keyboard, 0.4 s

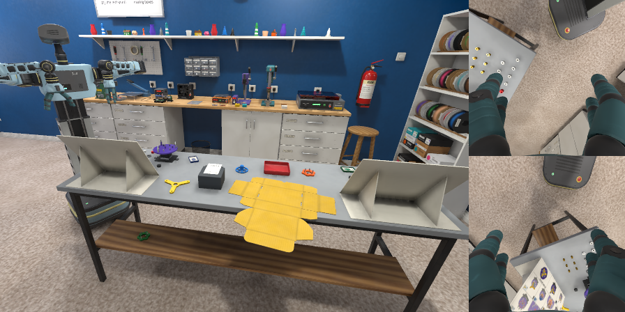R -1041 305 1347, 0 100 0, 54 0 84, 112, tips 19 -66 131, 19 66 131, -19 66 131, -19 -66 131. L -836 305 1566, -1 100 0, -38 0 93, 112, tips 19 66 131, 19 -66 131, -19 -66 131, -19 66 131. Base. Camera 637, 1 42 91, 100 -2 0

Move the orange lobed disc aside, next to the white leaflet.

B 6 82 -6.7
